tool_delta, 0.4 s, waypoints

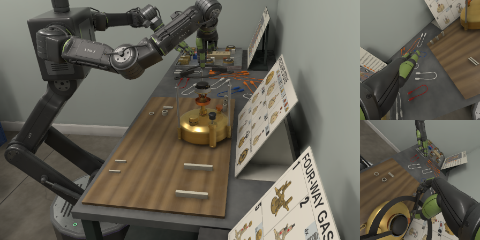R 63 337 1086, -2 100 -5, 3 5 100, 62, tips 16 8 125, 25 85 126, 5 87 125, -10 42 56, -22 42 51. L -65 417 1438, -4 100 1, -98 -5 19, 30, tips 55 -104 74, 27 -144 97, 5 -153 102, -18 -145 97, -40 -123 85. Base. Camera 601, -3 46 89, 100 5 0

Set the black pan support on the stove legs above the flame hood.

R500502508500500500485t500525497i498489499m500487498r500500500l500500500 L501500500500500500499t500500500i500501500m500501501l500500500 B500500500
